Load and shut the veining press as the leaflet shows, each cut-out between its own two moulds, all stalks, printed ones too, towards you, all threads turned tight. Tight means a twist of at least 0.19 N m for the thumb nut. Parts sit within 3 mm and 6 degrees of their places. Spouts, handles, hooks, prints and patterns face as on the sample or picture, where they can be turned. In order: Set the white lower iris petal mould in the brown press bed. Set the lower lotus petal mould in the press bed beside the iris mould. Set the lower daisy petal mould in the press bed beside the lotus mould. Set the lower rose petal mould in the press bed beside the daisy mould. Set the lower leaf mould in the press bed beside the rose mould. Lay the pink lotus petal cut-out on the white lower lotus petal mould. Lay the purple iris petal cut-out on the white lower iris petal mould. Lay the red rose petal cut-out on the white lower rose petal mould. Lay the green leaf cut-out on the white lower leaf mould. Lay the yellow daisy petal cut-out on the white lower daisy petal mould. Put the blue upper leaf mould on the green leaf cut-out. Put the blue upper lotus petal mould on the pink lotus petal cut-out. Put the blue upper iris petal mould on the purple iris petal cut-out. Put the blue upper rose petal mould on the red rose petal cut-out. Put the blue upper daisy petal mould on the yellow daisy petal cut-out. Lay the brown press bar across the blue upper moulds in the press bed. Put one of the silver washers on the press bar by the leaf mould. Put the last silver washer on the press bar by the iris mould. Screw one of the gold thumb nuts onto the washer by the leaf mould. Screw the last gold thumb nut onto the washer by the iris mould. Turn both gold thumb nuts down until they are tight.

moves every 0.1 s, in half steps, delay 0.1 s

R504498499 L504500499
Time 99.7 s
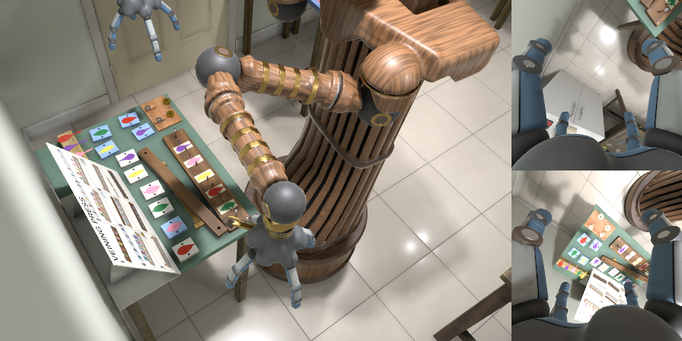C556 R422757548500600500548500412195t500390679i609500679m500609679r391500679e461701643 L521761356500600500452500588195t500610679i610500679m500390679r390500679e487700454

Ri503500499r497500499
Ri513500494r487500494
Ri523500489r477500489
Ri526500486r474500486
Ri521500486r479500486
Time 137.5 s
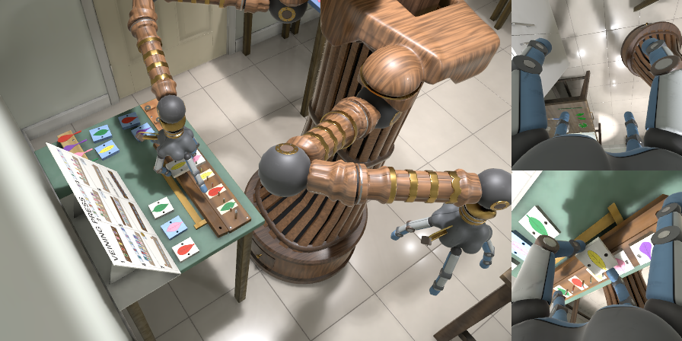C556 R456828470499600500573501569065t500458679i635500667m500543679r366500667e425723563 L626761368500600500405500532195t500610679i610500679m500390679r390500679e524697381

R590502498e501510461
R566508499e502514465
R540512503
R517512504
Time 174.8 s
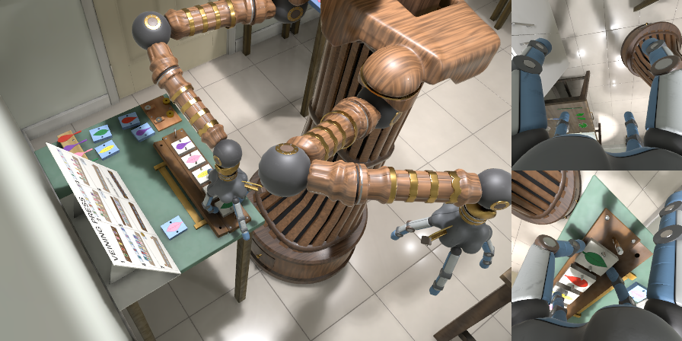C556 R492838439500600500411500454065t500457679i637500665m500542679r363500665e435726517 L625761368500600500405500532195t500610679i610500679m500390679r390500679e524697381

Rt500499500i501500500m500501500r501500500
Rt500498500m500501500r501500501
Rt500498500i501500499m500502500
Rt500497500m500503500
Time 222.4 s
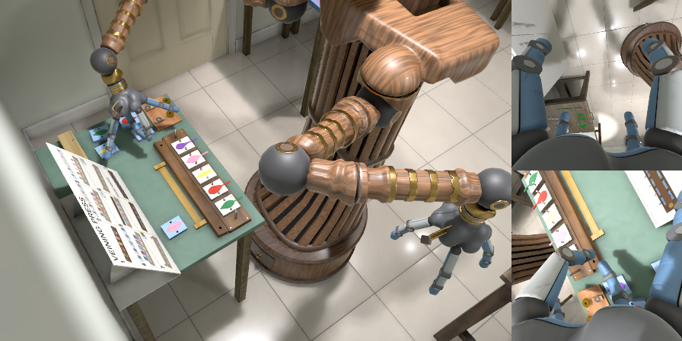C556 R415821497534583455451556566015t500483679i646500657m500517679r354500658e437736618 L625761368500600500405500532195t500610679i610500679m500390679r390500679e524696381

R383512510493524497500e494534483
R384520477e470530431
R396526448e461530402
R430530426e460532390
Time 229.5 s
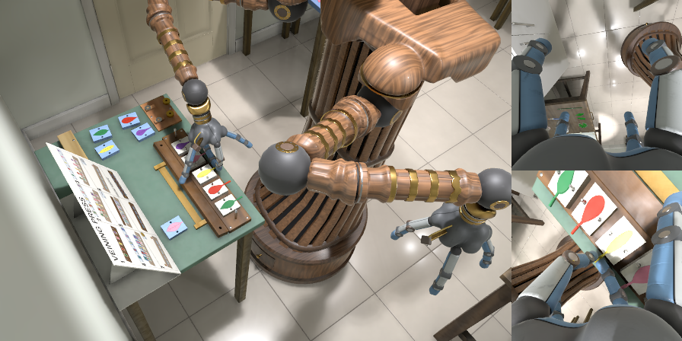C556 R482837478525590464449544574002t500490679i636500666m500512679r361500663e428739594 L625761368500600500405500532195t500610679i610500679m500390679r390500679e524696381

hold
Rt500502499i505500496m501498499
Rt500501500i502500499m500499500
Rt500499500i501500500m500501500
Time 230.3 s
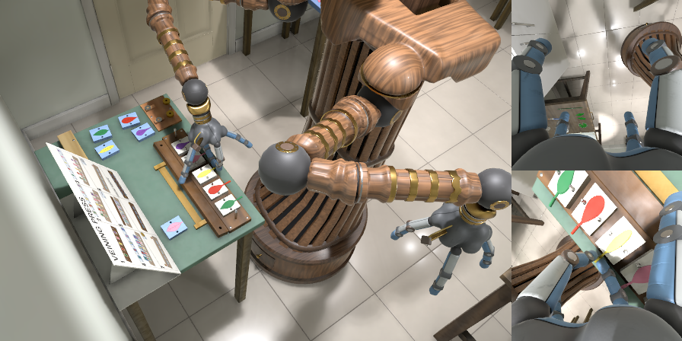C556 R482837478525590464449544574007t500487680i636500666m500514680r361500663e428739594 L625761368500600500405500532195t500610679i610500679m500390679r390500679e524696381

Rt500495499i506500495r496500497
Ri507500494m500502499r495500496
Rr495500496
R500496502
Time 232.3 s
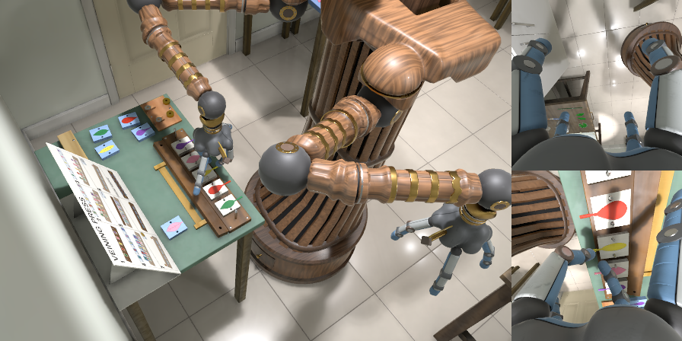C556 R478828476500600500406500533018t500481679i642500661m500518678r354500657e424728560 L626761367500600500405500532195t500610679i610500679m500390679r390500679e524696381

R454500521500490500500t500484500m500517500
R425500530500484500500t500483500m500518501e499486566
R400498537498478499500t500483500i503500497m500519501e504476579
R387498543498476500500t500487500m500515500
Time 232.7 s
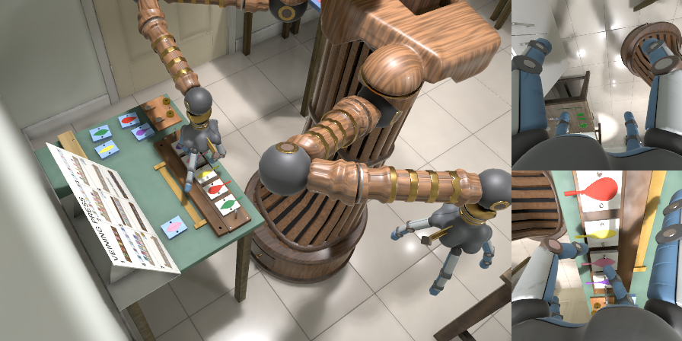C556 R463828482500600500402500522060t500460679i641500662m500539679r354500657e424725573 L625761368500600500405500532195t500610679i610500679m500390679r390500679e524696381

R383498545500474500500i503500497m500509500
R381502546500474500500i503500497
R379500544500474502500i506500494e511490557
R381500544500474502500e510492545
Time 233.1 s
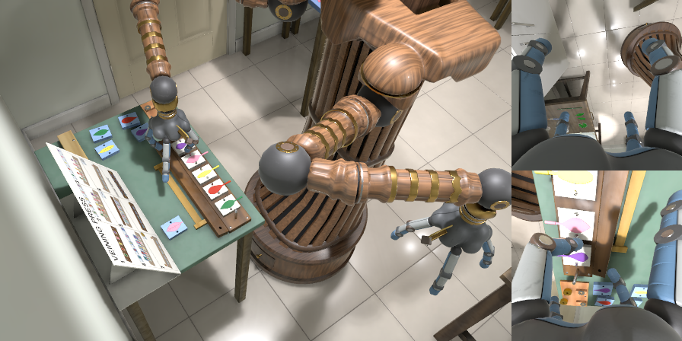C556 R437828491501600500400501502075t500452679i639500664m500547679r354500657e427723589 L625761368500600500405500532195t500610679i610500679m500390679r390500679e524696381

R383500543500472502500e509498541
R381502544500472502500e508504533
R381504546500474502500e505510523
R381504544500474502500e504512518
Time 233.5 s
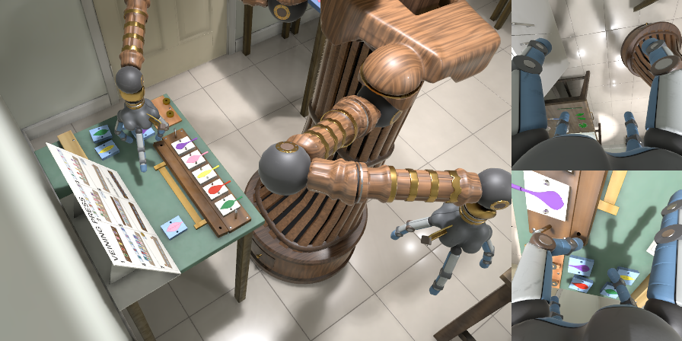C556 R411829501501600500402501481075t500452679i640500663m500547679r354500657e429723597 L625761368500600500405500532195t500610679i610500679m500390679r390500679e524696381

R383506543500474502500e502516510
R383508543500474502500e498524499
R392510539500476502500e496526493
R407514534499478502500e495524487
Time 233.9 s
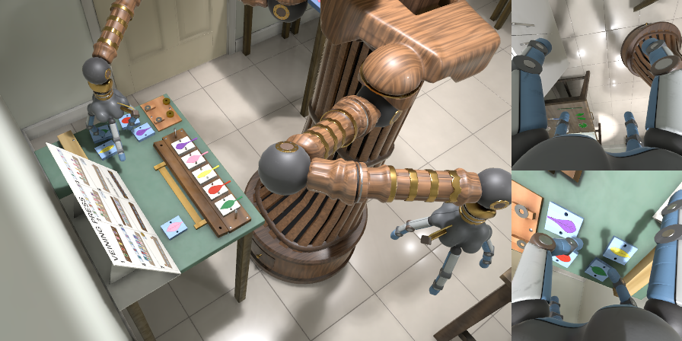C556 R385831510501600500407501463076t500452679i640500663m500547679r354500657e429727599 L625761368500600500405500532195t500610679i610500679m500390679r390500679e524695381

R432518526500484502500
R455516517501490504500
R479512507
R495504503500498502500
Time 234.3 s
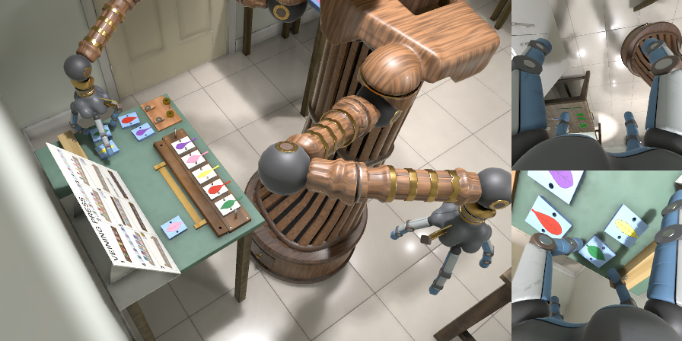C556 R373835514501600500411501455076t500452679i640500663m500547679r354500657e428731597 L625761368500600500405500532195t500610679i610500679m500390679r390500679e524696381

R502500500
hold
hold
hold
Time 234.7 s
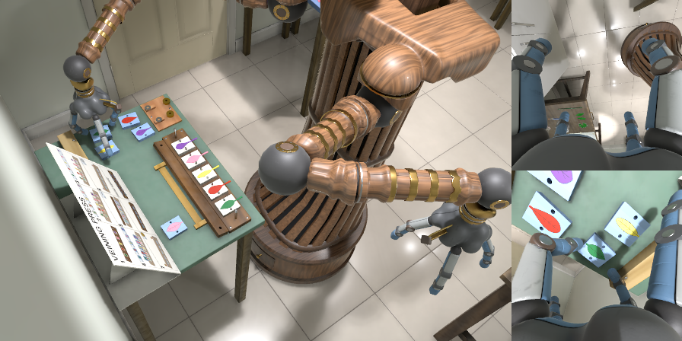C556 R373835514501600500411501454076t500452679i640500663m500547679r354500657e428731597 L625761368500600500405500532195t500610679i610500679m500390679r390500679e524696381

R502510501
R502520501
R502526500
R500524500
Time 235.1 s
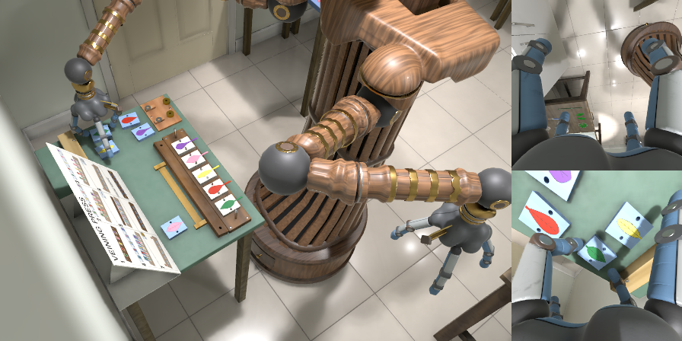C556 R374839514501600500411501454076t500452679i640500663m500547679r354500657e428734597 L625761368500600500405500532195t500610679i610500679m500390679r390500679e524696381

R500520502
R502514501
Re498504492
R502500500
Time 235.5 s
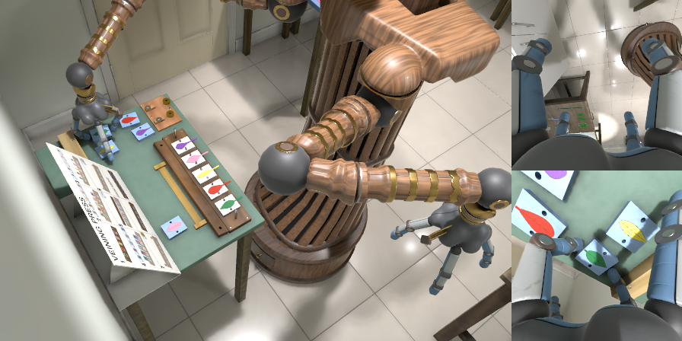C556 R373842514501600500411501454076t500452679i640500663m500547679r354500657e428736596 L625761368500600500405500532195t500610679i610500679m500390679r390500679e524696381

hold
hold
Rt500502500m500498500
Rt500505500m500495500
hold
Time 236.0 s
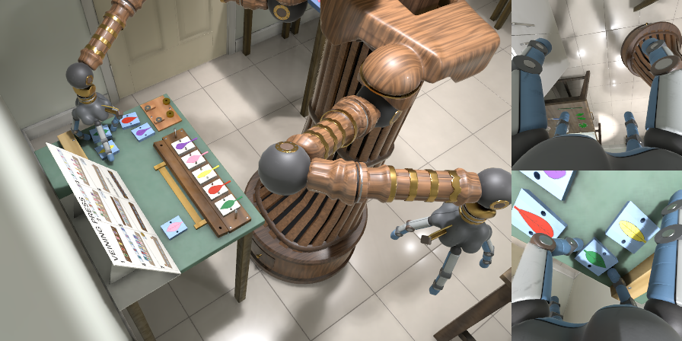C556 R373842514501600500411500454071t500455679i640500663m500546679r354500657e428736596 L625761368500600500405500532195t500610679i610500679m500390679r390500679e524696381

Rt500504500m500495500
Rt500504500m500495500
Rt500500501m500499500
R502496501t500501499i504500496m500497499r502500502
R502486501i503500498r503500503
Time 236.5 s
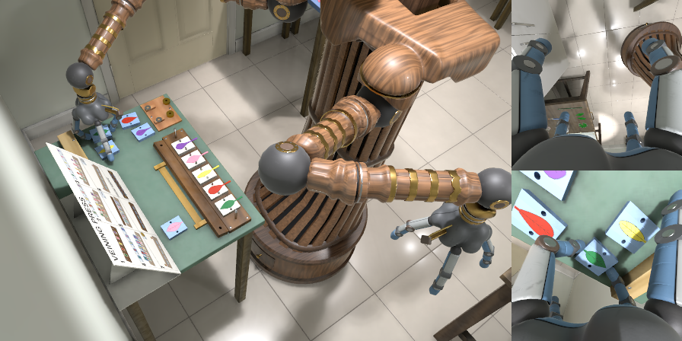C556 R373842514501600500411500454066t500457679i640500663m500542679r355500658e428736596 L625761368500600500405500532195t500610679i610500679m500390679r390500679e524696381

R500474502t500504499i502500498m500496499r504500504
R500468502i502500498r506500505
R502470501i499500500r506500505
R502480500i496500503e497486495
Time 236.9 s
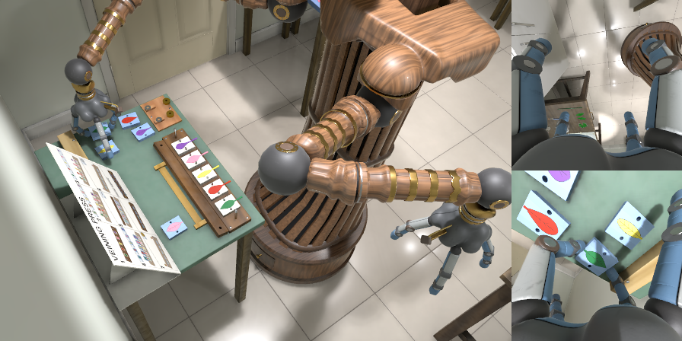C556 R374837514500600500411500454064t500458679i641500662m500542679r361500663e428733597 L625761368500600500405500532195t500610679i610500679m500390679r390500679e524696381

Re498494490
hold
hold
R513486495
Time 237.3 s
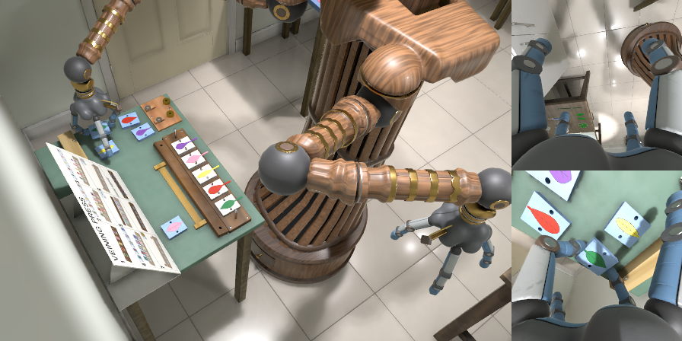C556 R373836514500600500411500454064t500458679i637500664m500542679r363500665e428732597 L625761368500600500405500532195t500610679i610500679m500390679r390500679e524696381

R531476483
R559472464500498502500
R587474449e497478486
R603480439500496500500e495478477
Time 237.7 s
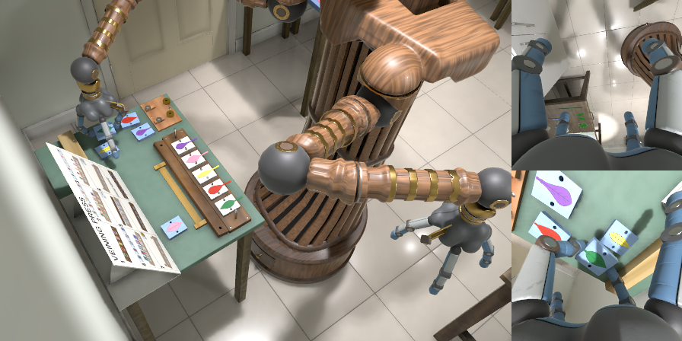C556 R385831507499600500411500454064t500458679i637500665m500542679r363500665e428727597 L625761368500600500405500532195t500610679i610500679m500390679r390500679e524696381

R610486434e492484467
R613490431500496498500e491492459
R613490431500496498500e490496455
R611492431500496498500e489498445
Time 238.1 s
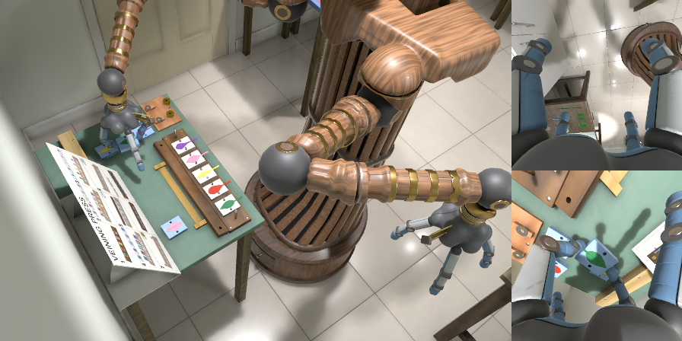C556 R409828492499600500413499451064t500458679i637500665m500542679r363500665e427724589 L625761368500600500405500532195t500610679i610500679m500390679r390500679e524695381

R611494431500496498500e490500437
R614496433500496498500e491504432
R612494433500496498500e493504424
R612496433500496498500e494506421
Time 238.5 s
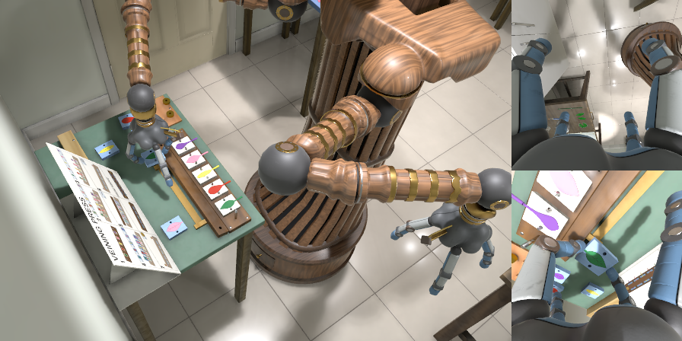C556 R433828476499600500414500449064t500458679i637500665m500542679r363500665e425723574 L625761368500600500405500532195t500610679i610500679m500390679r390500679e524696381

R612496433498496500500e497510417
R612496433498496500500e501512407
R614500433500494498500e505516405
R613498431e511516397
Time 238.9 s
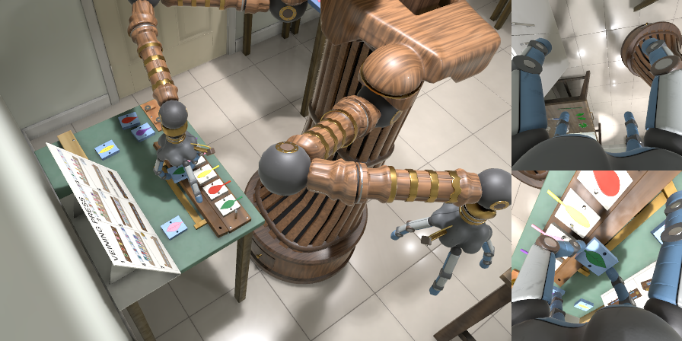C556 R458827461499600500416499446064t500458679i637500665m500542679r363500665e425725554 L626761368500600500405500532195t500610679i610500679m500390679r390500679e524696381

R612500433500496498500e517516396
R610500436e524516392
R605502439498496500500e528518399
R591504448498496500500e529518413
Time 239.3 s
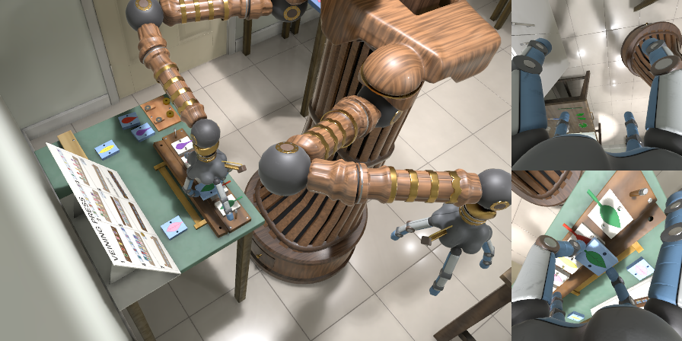C556 R481828446499600500417499444064t500458679i637500665m500542679r363500665e430727531 L626761367500600500405500532195t500610679i610500679m500390679r390500679e524695381

R571508461e525518431
R542506476498498499500
R520510489 L501498504
hold
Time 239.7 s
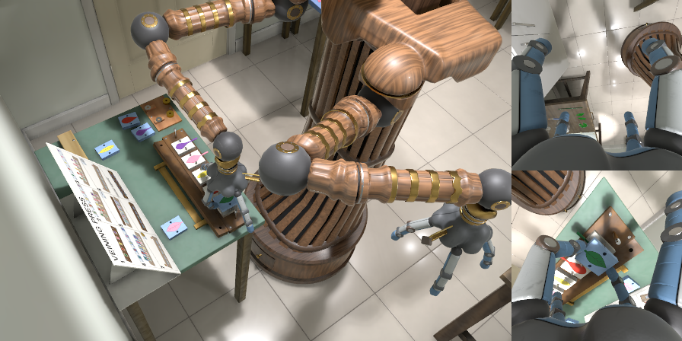C556 R492830439499600500418499443064t500458679i637500665m500542679r363500665e434730520 L626761367500600500405500532195t500610679i610500679m500390679r390500679e523695381

R502500501
hold
hold
R500500502
R500502502
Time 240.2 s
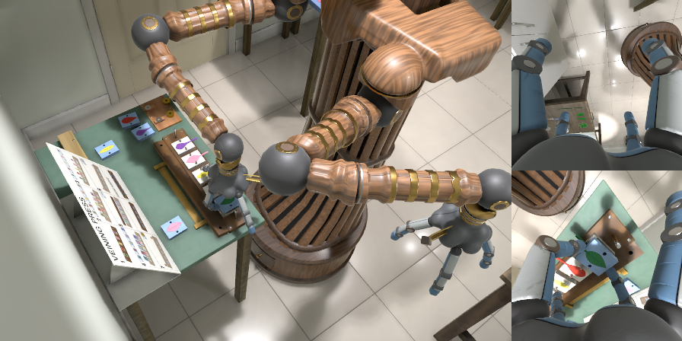C556 R492830439499600500418499443064t500458679i637500665m500542679r363500665e434731520 L626761367500600500405500532195t500610679i610500679m500390679r390500679e524695381

R501508504
R501512504
R499512502
R500508502
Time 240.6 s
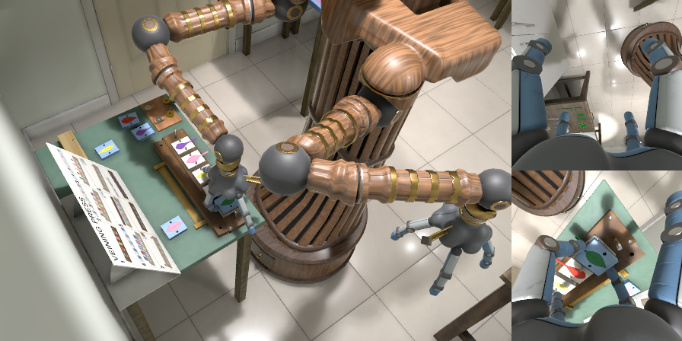C556 R492833439500600500418500443064t500458679i637500665m500542679r363500665e434732520 L625761367500600500405500532195t500610679i610500679m500390679r390500679e524695381

R500502502
hold
hold
hold
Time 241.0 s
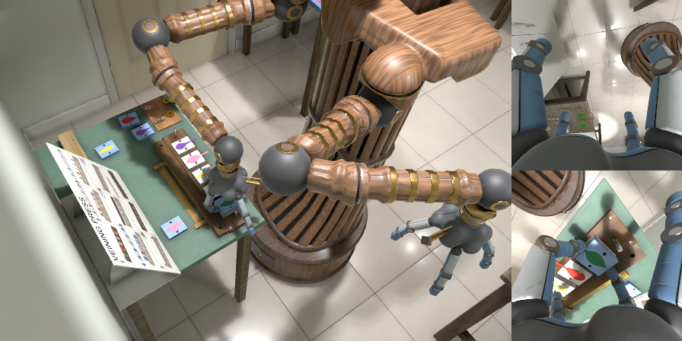C556 R492834439500600500418499443064t500458679i637500665m500542679r363500665e434733520 L626761367500600500405500532195t500610679i610500679m500390679r390500679e524695381

hold
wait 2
R501500504
hold
hold
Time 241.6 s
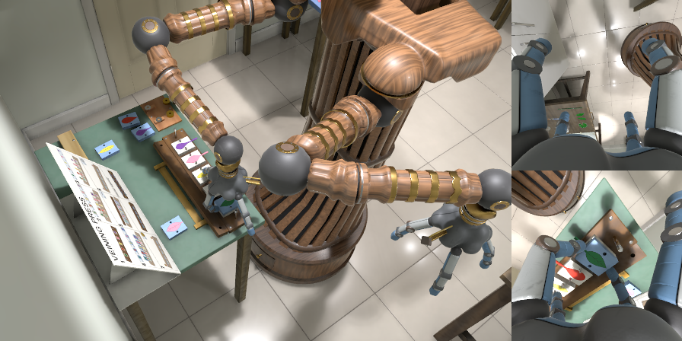C556 R492834439500600500418499443064t500458679i637500665m500542679r363500665e434733520 L626761367500600500405500532195t500610679i610500679m500390679r390500679e524695381

Rt500502499
Rt500501500m500499500
Rt500499500m500501500
Rt500498500m500501500
Rt500497500m500502500
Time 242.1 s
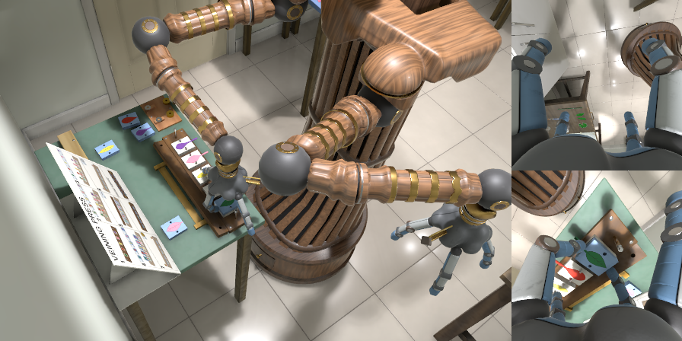C556 R492834440500600500418500443067t500458679i637500665m500544680r363500665e434733520 L626761367500600500405500532195t500610679i610500679m500390679r390500679e524695381

Rt500497500m500503500
R500498502t500495500i502500499m500504500r498500499
Rt500495500i505500496r495500496
Ri506500495r494500495
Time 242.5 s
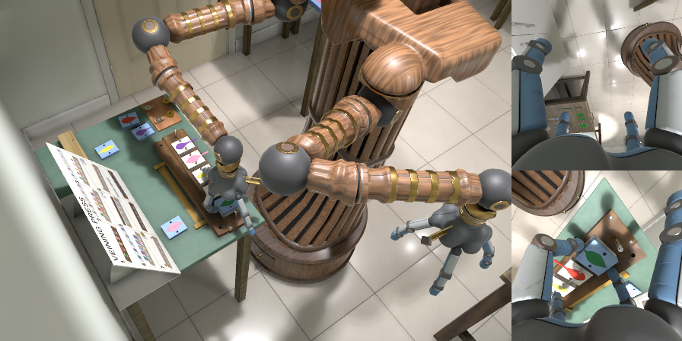C556 R492834439500600500418499443075t500452679i641500662m500547680r361500663e434733520 L625761367500600500405500532195t500610679i610500679m500390679r390500679e524695381

Rt500499500i504500496m500500499r495500495
R500496502500498500500t500501500r496500496
R499482502500494500500
R494470499500486500500i505500496
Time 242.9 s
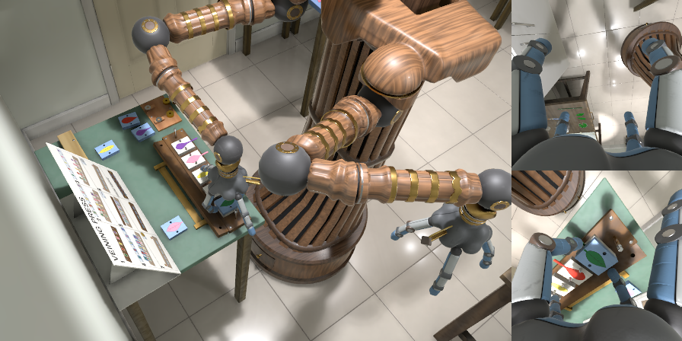C556 R492832439500600500419500441076t500452679i640500663m500547679r355500658e434732520 L625761367500600500405500532195t500610679i610500679m500390679r390500679e524695381

R482472494500460500500r499500499e499478502 Le495504505
R471482488500432500500e499484504
R464490486500418500500i504500496e499490504
R464494488500418500500e499494502
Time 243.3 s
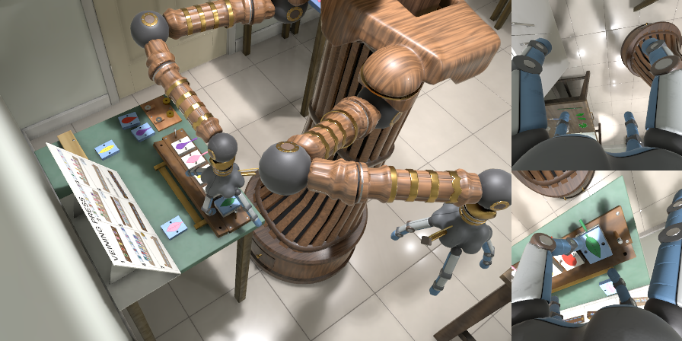C556 R486828437500600500453500412075t500452679i644500660m500547679r354500657e433728522 L626761367500600500405500532195t500610679i610500679m500390679r390500679e524696381

R464494486500420500500i503500497e499498502 Le495504497
R466498487500418500500i504500496e500504500
R466500487500418500500e501504498
R466494485498420500500
